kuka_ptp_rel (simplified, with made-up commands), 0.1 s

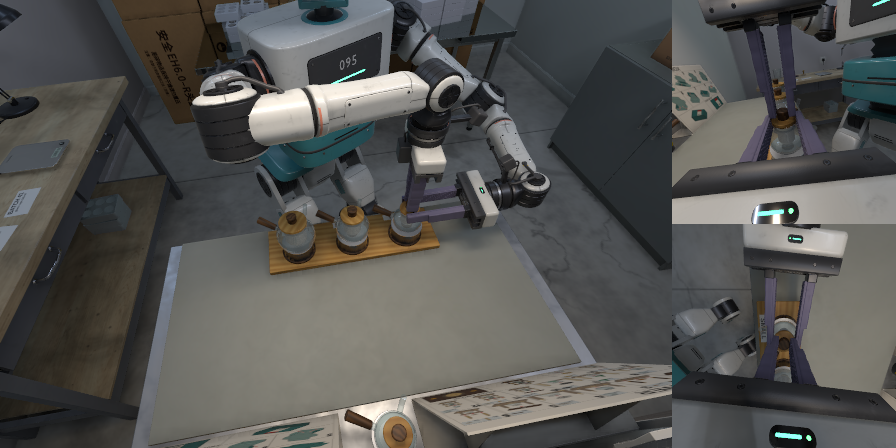R joints 111 21 -99 98 -71 86 22, 424 -48 142, 1 0 -100, 80 -60 0, 20. L joints 61 20 -66 61 -37 87 -92, 423 -49 116, -55 -83 -12, -83 55 0, 42. Torso joints 230. Base. Camera 692 -431 648, -51 34 -79, 61 79 -4

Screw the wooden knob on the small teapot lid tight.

R: PTP_REL {A1 1.52, A2 -0.46, A3 -1.96, A4 -0.31, A5 1.45, A6 -1.12, A7 10.71}
R: GRIP(12.0)
L: GRIP(35.6)
